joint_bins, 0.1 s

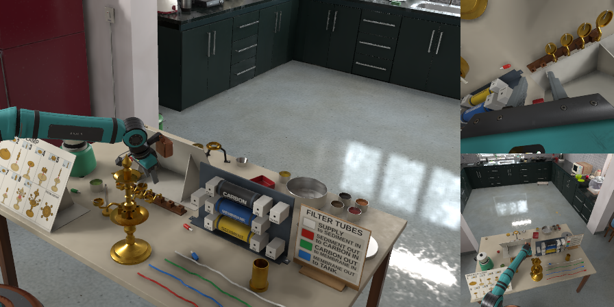R joints 14 0 102 11 60 -21, 715 -129 193, 34 8 -94, -6 100 7, 42. Base. Camera -71 -1615 1173, 54 70 -46, 81 -59 5

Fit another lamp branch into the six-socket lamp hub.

127 126 137 142 111 111 97 128 128 128
